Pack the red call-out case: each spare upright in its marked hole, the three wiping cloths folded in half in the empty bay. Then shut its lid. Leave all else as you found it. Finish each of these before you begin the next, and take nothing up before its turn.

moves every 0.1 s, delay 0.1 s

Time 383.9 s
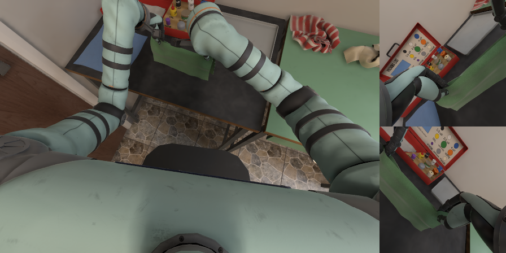C573 R510603339500600499535501594001t511539601i519548606m504555605e565588287 L469603358500600499465499406000t511461602i518454606m503446604e433606288 E508566

B508538500
B505528500
B503518500
B502508500
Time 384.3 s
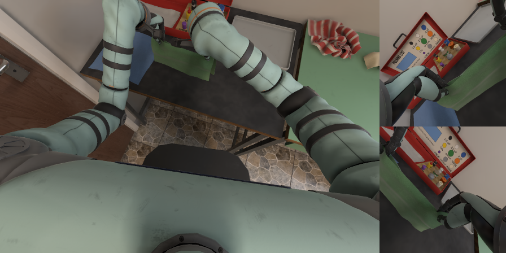C573 R511603339500600499535501594001t511539601i519548606m504555605e566588286 L469603357500600499465499406000t511461602i518454606m503446604e434606287 E508566

B506505500
B513510500
B522518501
B530525502
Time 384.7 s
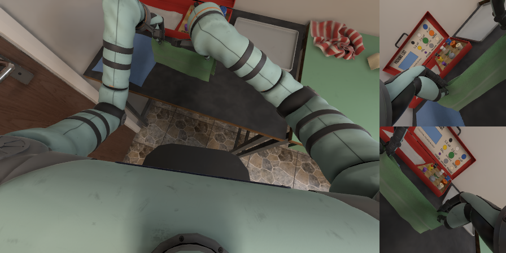C572 R510603340499600499535501594001t511539601i519548606m504555605e563588289 L468602359499600500465500406000t511461602i518454606m503446604e431606290 E508566

B537531502
B542535502
B546538502
B548540502
